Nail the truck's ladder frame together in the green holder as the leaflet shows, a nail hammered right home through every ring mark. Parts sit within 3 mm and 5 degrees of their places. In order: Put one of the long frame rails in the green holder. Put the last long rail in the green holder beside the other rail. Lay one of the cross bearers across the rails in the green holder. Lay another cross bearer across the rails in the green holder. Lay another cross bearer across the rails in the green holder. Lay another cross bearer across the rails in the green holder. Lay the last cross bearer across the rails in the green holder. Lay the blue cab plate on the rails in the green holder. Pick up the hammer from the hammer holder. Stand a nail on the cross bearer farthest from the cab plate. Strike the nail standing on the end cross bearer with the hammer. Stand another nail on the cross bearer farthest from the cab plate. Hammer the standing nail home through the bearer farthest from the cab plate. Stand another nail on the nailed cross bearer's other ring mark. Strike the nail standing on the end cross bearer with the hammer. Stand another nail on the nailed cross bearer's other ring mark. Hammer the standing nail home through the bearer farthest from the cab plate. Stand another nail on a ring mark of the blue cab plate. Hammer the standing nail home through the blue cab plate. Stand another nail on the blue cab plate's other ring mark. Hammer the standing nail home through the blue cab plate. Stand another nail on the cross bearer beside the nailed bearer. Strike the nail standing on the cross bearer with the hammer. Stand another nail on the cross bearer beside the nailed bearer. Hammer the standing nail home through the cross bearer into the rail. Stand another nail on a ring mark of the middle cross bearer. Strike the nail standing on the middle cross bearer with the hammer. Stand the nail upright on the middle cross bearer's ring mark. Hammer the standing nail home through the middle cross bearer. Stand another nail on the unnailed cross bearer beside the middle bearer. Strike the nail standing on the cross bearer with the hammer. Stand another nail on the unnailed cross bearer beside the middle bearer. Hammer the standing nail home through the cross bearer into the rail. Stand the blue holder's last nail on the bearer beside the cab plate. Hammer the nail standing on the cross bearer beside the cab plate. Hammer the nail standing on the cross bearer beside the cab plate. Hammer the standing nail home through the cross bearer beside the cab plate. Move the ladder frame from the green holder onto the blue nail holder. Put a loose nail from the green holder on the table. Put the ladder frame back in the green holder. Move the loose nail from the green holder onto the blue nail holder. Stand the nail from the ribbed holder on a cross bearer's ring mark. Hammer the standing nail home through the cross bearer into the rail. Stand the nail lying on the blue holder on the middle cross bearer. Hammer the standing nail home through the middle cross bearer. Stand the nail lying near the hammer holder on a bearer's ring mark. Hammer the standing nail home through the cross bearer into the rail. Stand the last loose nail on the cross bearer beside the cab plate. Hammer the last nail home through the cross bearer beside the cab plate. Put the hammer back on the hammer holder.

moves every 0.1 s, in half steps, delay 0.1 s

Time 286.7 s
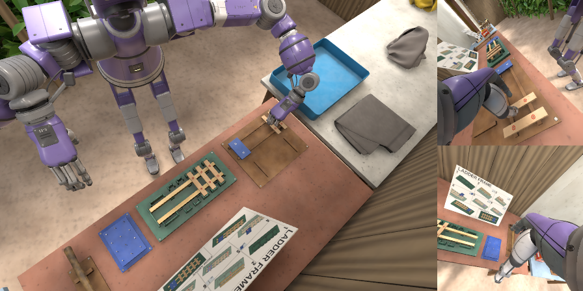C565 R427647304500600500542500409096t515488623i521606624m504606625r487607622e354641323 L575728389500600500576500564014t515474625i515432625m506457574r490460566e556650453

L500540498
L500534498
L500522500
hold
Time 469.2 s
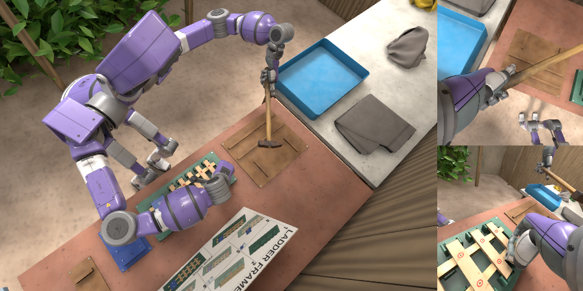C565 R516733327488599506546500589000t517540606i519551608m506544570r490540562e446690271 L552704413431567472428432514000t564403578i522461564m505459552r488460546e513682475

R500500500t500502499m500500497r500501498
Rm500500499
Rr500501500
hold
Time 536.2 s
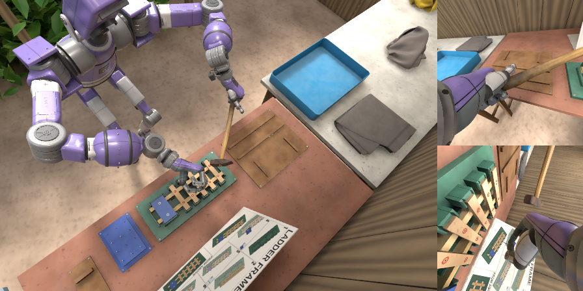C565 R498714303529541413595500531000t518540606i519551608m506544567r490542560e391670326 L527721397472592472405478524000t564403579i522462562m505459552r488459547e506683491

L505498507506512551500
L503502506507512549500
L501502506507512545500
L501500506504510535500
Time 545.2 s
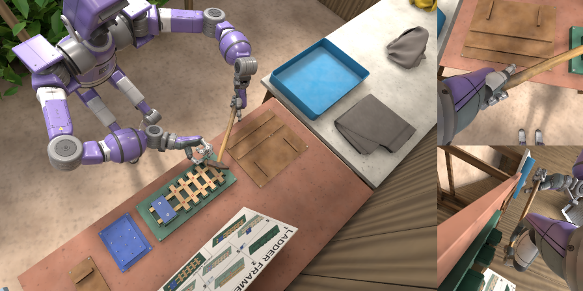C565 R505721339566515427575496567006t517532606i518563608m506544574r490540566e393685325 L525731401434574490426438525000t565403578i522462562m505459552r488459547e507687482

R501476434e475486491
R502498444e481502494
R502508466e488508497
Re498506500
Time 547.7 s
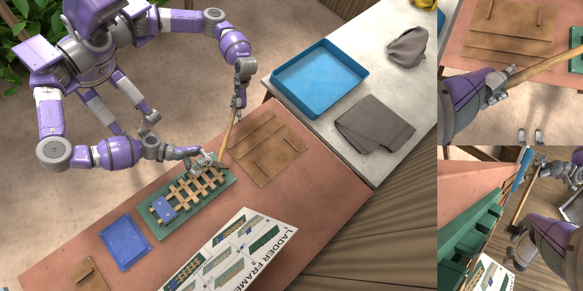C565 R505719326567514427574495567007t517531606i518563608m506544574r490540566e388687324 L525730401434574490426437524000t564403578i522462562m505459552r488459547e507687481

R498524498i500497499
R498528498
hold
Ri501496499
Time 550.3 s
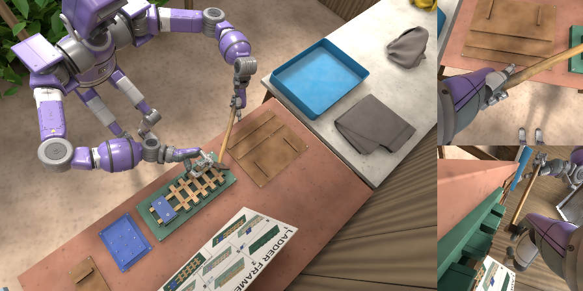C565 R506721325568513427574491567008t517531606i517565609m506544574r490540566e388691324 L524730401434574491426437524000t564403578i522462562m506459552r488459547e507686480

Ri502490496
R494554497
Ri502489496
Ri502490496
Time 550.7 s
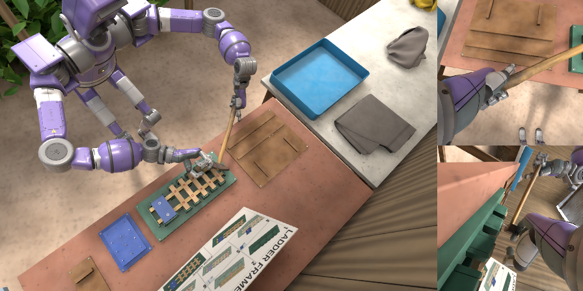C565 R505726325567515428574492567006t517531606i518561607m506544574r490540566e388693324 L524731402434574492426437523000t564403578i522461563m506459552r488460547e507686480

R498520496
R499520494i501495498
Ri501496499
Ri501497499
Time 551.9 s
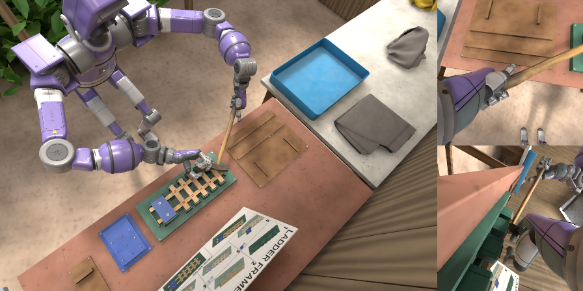C565 R505724324567515427574495567005t517532606i519560607m506544574r490540566e387689324 L525731402434575493426437523000t564403578i522461563m506459553r488460547e507686480

R500446498500502500500i499502501e498452496
R497448494502504502500
R494460481506510505500i499502501
R492478467511520509500
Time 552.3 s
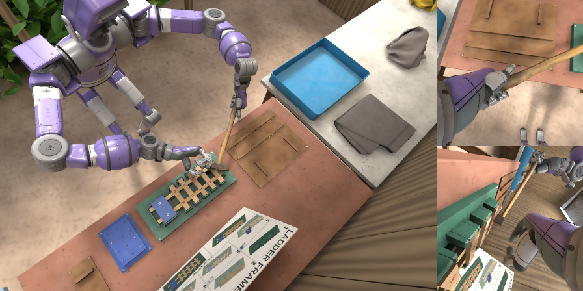C565 R505713323565516426576495565006t517532606i518562608m506544574r490540566e387680323 L525731402434575492426437524000t564403578i522461563m506459553r488460547e507686480

R489494455515528512500 L500494500
R488502448517530514500i500501500 L500482500
R486506448517530514500 L502472498494500501500
R485504450515530512500e517466510 L502470498e502486498
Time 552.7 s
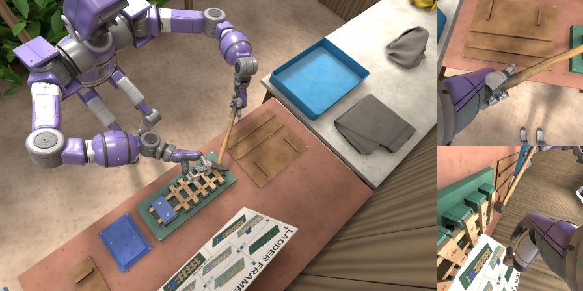C565 R502713313548529417587496549006t517532606i518562608m506544574r490540566e389672324 L525728402434575492426437524000t564403578i522461563m506459553r488460547e507685480

R489504457513526509500 L506470497492500503500e502484498
R491502469511520507500 L513472495489500505500
R494504481507512507500 L513482495
L508490497
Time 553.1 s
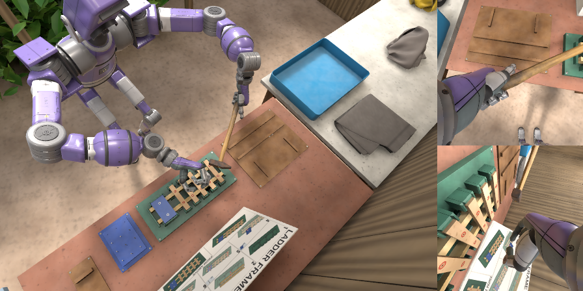C565 R499714304530540413594499533007t517532606i518563608m506544574r490540566e392668326 L526722401432573489427436526000t564403578i522461563m506459553r488460547e508683479

R500500498500502500500 L502496498494500501500
hold
hold
R477504493500502500500t500501499i500498499
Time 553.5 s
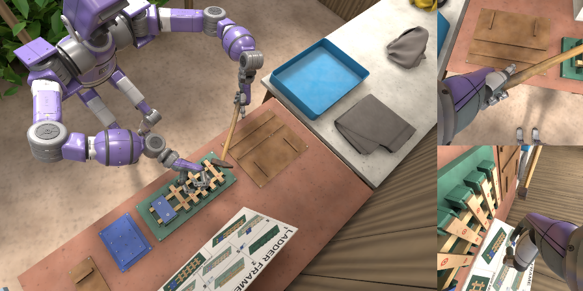C565 R499714303529540413595499531007t517532606i518563608m506544574r490540566e392668326 L527722400432572489428436526000t564403578i522461563m506459553r488460547e508683479

R451506485500504500500t500503499i500496499m500500498r500500498
R426510474500506500500t500501500i500499500m500499500r500501500
R415512471500508500500t500503499i500497499m500500499r500500499e426504482
R407514468500510500500t500499501i500501501m500500502r500500501e419504485
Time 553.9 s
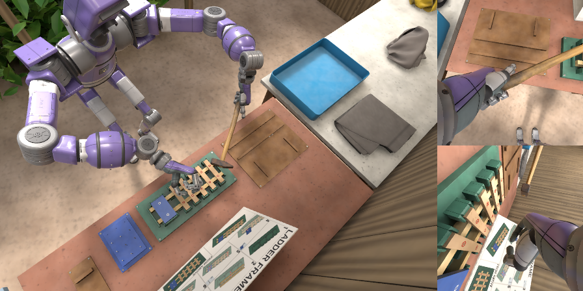C565 R487716299526540412596499528003t517533606i518561608m506543573r490540565e380669323 L527722400432572489428436526000t564403578i522461563m506459553r488460547e508683479

R407512468500510500500i500501500e417508489
R409514470500508500500m500500501e418512493
R409512470500508500500e418514497
R409512468500510500500e417516503
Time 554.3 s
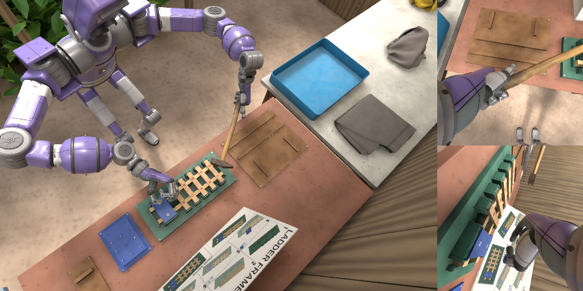C565 R467718292520540411598499522004t517533606i518561608m506543574r490540566e361672321 L527722400432572489428436526000t564403578i522461563m506459553r488460547e508683479

R409514468500510502500e417518509
R407514468500508502500e416516513
R413520466500508500500e421524520
R435540465500508500500e446536514
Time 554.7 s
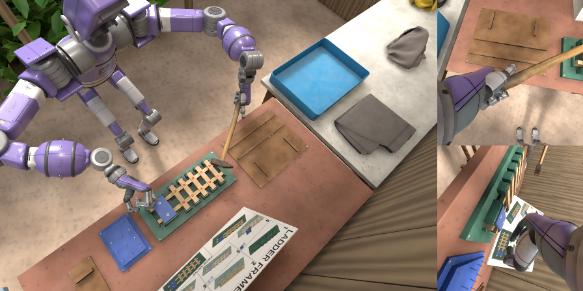C565 R446721285514540410599500516005t517533606i518561608m506543574r490540566e343676324 L527722400432572489428436526000t564403578i522461563m506459553r488460547e508683479

R462558466e479532506
R483556474
R496540483
R501522492
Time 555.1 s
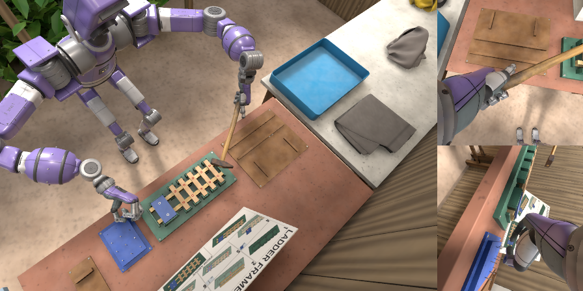C565 R439732279512540409599500513005t517533606i518561608m506543574r490540566e341681324 L527722400432572489428436526000t564403578i522461563m506459553r488460547e508683479

hold
hold
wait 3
R500498500
hold
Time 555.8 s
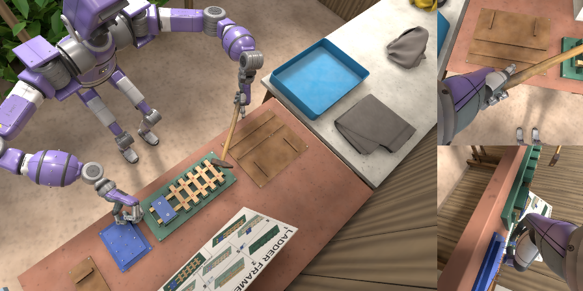C565 R439734278512540409599500513005t517533606i518561608m506543574r490540566e342682324 L527722400432572489428436526000t564403578i522461563m506459553r488460547e508683479

hold
hold
R501504490
R502510478500502500500
R503512474
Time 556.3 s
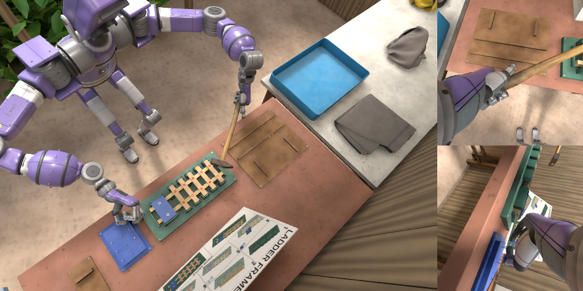C565 R439734277512540409599500513005t517533606i518561608m506543574r490540566e343682324 L527722400432573489428436526000t564403578i522461563m506459553r488460547e508683479

R502510478
R501506488
hold
hold
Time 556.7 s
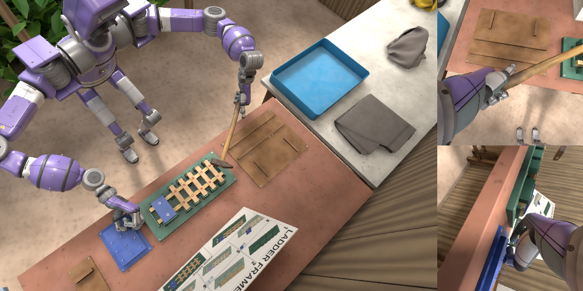C565 R440736273511540409599500512005t517533606i518561608m506543574r490540566e344683324 L527722400432573489428436526000t564403578i522461563m506459553r488460547e508683479

Rt500503500i500498500
R498500500t500505500i500495500
hold
Ri501495500
Ri501495500
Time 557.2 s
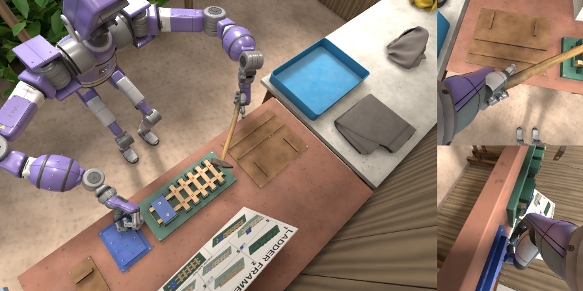C565 R440736273511540409599500512000t517537607i518557608m506543574r490540566e344683324 L527722400432572489428436526000t564403578i522461563m506459553r488460547e508683479

Rt500501500i501495500
Rt500502500i500496500
Rt500504500
Rt500504500
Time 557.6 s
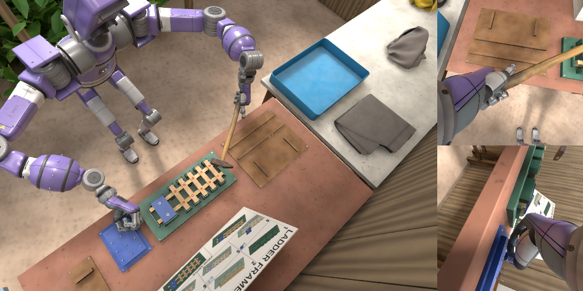C565 R440736273511540409599500512000t517539607i519552608m506543574r490540566e344683324 L527722400432572489428436526000t564403578i522461563m506459553r488460547e508683479

Rt500500499
Rt501501498i501497498m500500499r500500499
Rt501502497i501496497m500500497r500500497
hold
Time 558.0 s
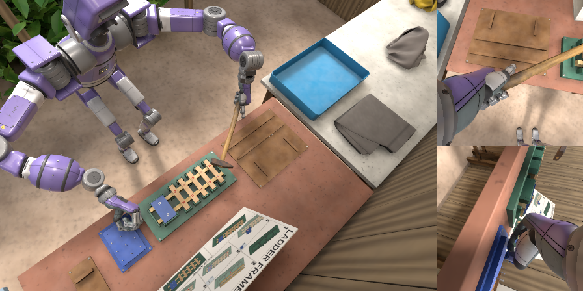C565 R440736273511540409599500512000t518540606i519551608m507543573r490540565e344683324 L527722400432572489428436526000t564403578i522461563m506459553r488460547e508683479

Rt500503499m500500497r500500497
Rt500502500i500498499m500500497r500500497
R500498500m500500497
R500494500r500501498
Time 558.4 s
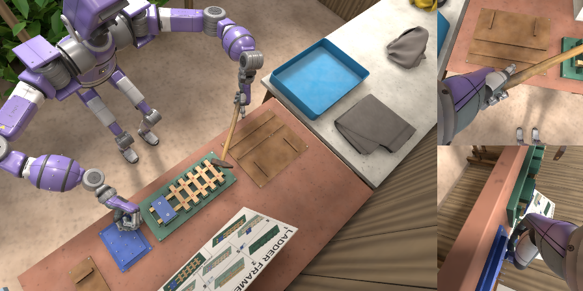C565 R440736273511540409599500512000t518540606i519551607m507543569r490540561e344683324 L527722400432572489428436526000t564403578i522461563m506459553r488460547e508683479

R500490500
R500488500r500501500
R500488500
R500488500502500500500
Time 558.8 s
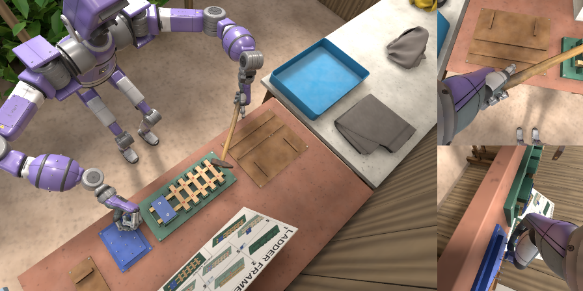C565 R440734273511540409599500512000t518540606i519551608m507543568r490541560e343682324 L527722400432572489428436526000t564403578i522461563m506459553r488460547e508683479

R500488500
hold
hold
hold
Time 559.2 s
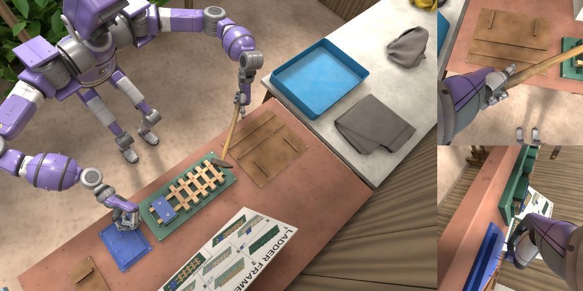C565 R440732273511541410599500512000t518540606i519551608m507543568r490542560e343681324 L527722400432572489428436526000t564403578i522461563m506459553r488460547e508683479

R500476500
R504456502
R519448510500498500500e510474497
R540454520500496500500
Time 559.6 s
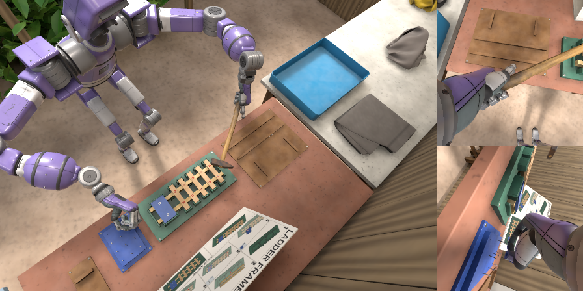C565 R441727273511541410599500512000t518540606i519551607m507543568r490542560e343678324 L527722400432572489428436526000t564403578i522461563m506459553r488460547e508683479

R565466533500494500500
R584480543500492500500
R590488546500492500500
R593486548500492500500e581480491
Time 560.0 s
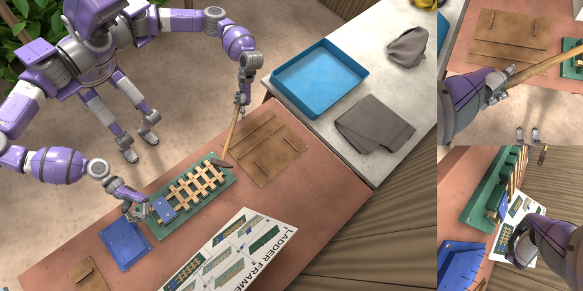C565 R456720281516541410599500517000t518540606i519551607m507543568r490542560e356674321 L527722400432573489428436526000t564403578i522461563m506459553r488460547e508683479

R593486550500490500500e587478495
R593486548498490500500
R591488548500492500500
R591484548500492500500
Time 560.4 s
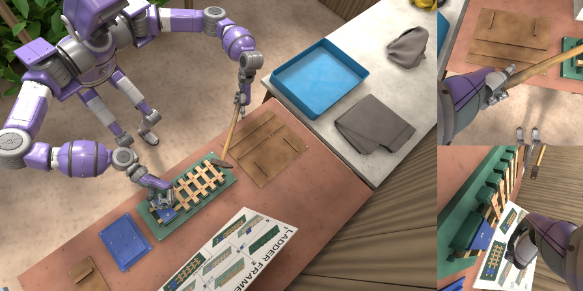C565 R476717291521541411597500524000t518540606i519551607m507543568r490542560e374671322 L527722400432573489428436526000t564403578i522461563m506459553r488460547e508683479

R586486546500490500500e581486515
R578488541500492500500
R563490533500494498500
R544494525500494498500
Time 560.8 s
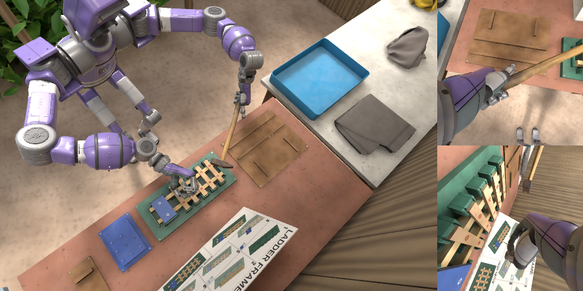C565 R494715301526541413596500529000t518540606i519551607m507543568r490542560e389669325 L527722400432573489428436526000t564403578i522461563m506459553r488460547e508683479

R523496513500496500500
hold
hold
hold
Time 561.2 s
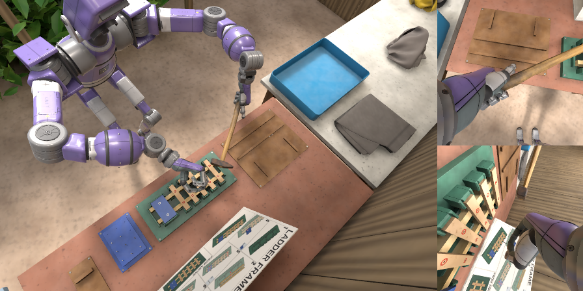C565 R499714303528541413595500531000t518540606i519551607m507543568r490542560e392669326 L527722400432573489428436526000t564403578i522461563m506459553r488460547e508683479

hold
R502504518496494498500 L512506499494500503500
R504508539493486493500 L521512496493502505500
R506512557489478491500 L517510496
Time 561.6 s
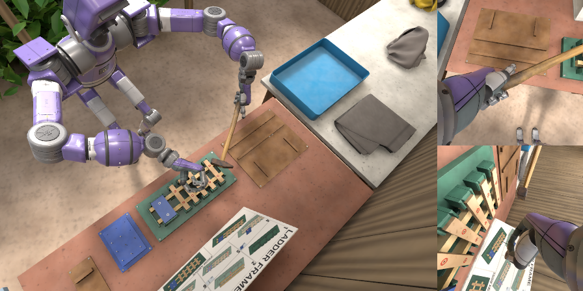C565 R499714306531539413594499534000t518540606i519551607m507543568r490542560e391671325 L529723400431571488428435527000t564403578i522461563m506459553r488460547e508684478

R507512567485474488500e489530493
R508514573483472488500e494532495
R508514571485472488500e498534498 L500498502
R510516570485472488500e498536498
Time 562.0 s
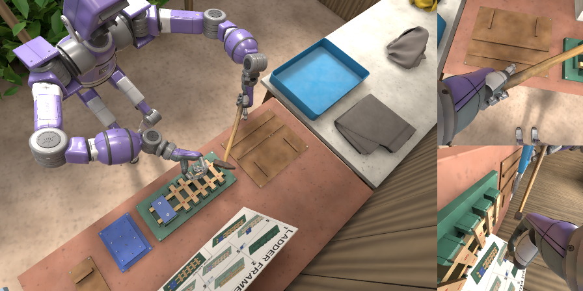C565 R501717320550527418586496551000t518540606i519551607m507543568r490542560e390678324 L530724400430571489429435528000t564403578i522461563m506459553r488460547e508684477

R511520564487474489500
R518526552489478491500i501497498
R527528533492486495500i501498499
R528532517
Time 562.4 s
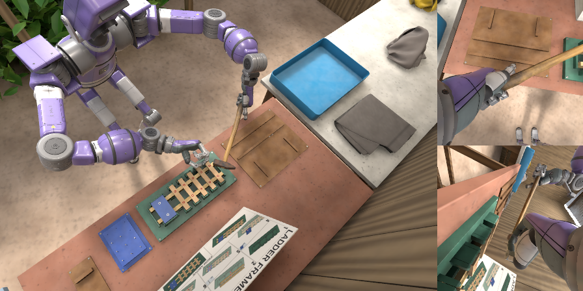C565 R505721333565516426575496566000t518540606i520551608m507543568r490542560e392686325 L530724400430571489429435527000t564403578i522461563m506459553r488460547e508684477

R525528507
R516522502
R506518501
R500516500
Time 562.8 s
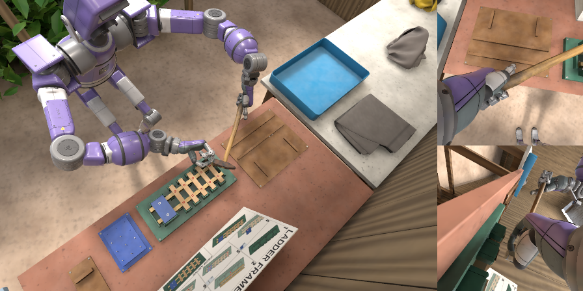C565 R509726335566515427575496567000t518540606i520551608m507543568r490542560e396690327 L530724400430571489429435527000t564403578i522461563m506459553r488460547e508684477

R498516500e502508502
R500514498500498500500e504506502
R500506498e500502500
R498502500500500500500i500497498
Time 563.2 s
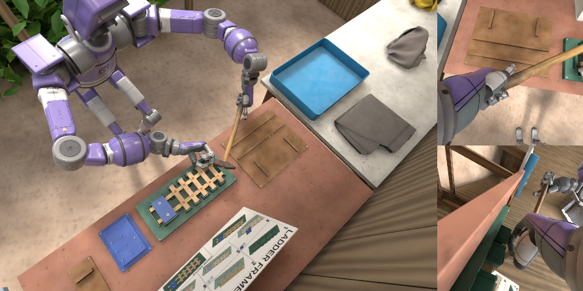C565 R510729335567515427574496567000t517540606i520551608m507543568r490542560e396691327 L530724400430571489429435527000t564403578i522461563m506459553r488460547e508684477

R498500500t501502499i500496498m500501499r500500499
Rt501503499m500501498
Rt501502499r500500498
Ri500497498r500500499
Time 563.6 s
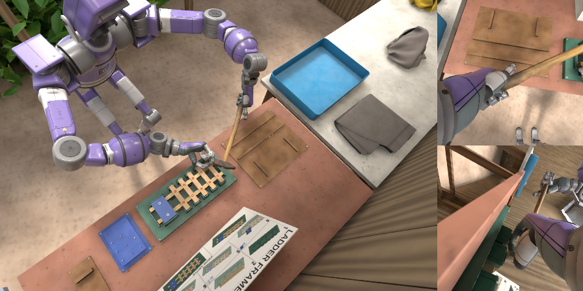C565 R509729335567515427574496567000t517540606i519551608m507544567r490542559e396691327 L530724400430571489429435527000t564403578i522461563m506459553r488460547e508684477

Rm500500501
Rr500500501
hold
L502498500
hold
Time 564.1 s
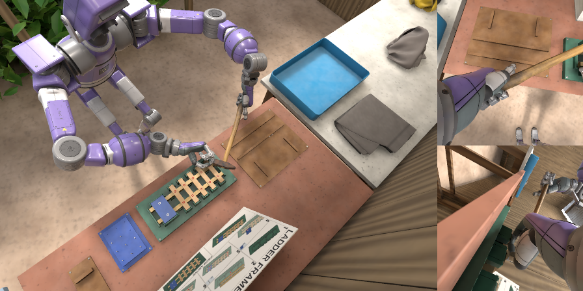C565 R509729335567515427574496567000t517540606i519551608m507544567r490542559e396691327 L530724400430571489429435527000t564403578i522461563m506459553r488460547e508684477

L500496498
hold
hold
hold
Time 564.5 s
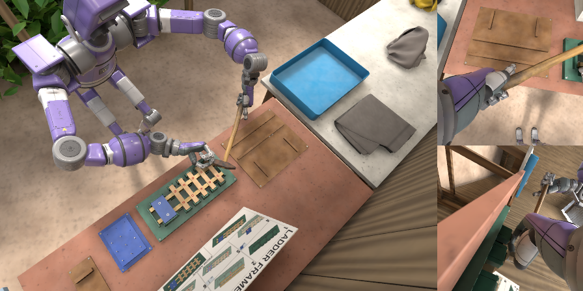C565 R509729335567515427574496567000t517540606i519551608m507544567r490542560e396691327 L530723400430571489429435527000t564403578i522461563m506459553r488460547e508684477

R500498500
R500496500
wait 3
R502500500
hold
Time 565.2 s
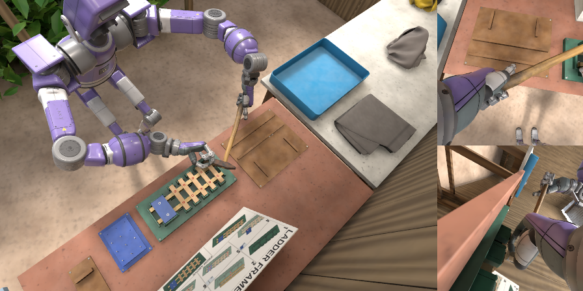C565 R509728334567515427574496567000t517540606i519551608m507544567r490542560e396691327 L530724400430571489429435527000t564403578i522461563m506459553r488460547e508684477

R502502502
R500504502
hold
hold
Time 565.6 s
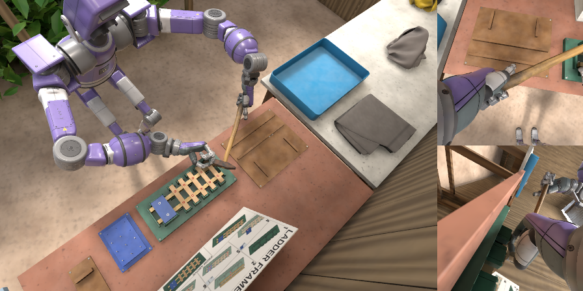C565 R510729335567515427574496567000t517540606i519551608m507544567r490542560e396691327 L530724400430571489429435527000t564403578i522461563m506459553r488460547e508684477

hold
R498502500
hold
hold
hold
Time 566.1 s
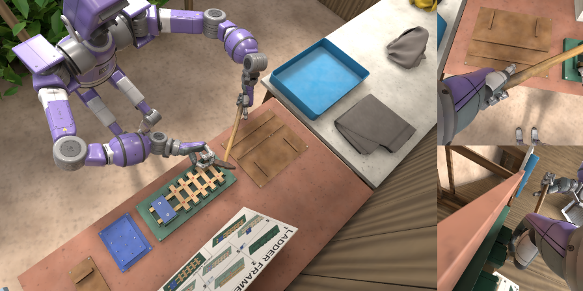C565 R510729335567515427574496567000t517540606i519551608m507544567r490542560e396692327 L530723400430571489429435527000t564403578i522461563m506459553r488460547e508684477

Rr500500501 L489512505
Rt502502499 L479522508
Rt502503499i501496497m500500499r500500499 L477522508
L481514506
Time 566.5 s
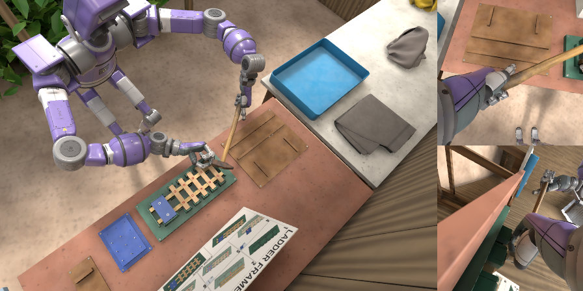C565 R510729335567515427574496567000t517540606i519551608m507544567r490542560e396692327 L527727401431571489429435527000t564403578i522461563m506459553r488460547e507686480

Rm500500498r500501498 L489514505
L498512500498500500500
Rr500501499 L500506498500500498500
L500502500500500496500
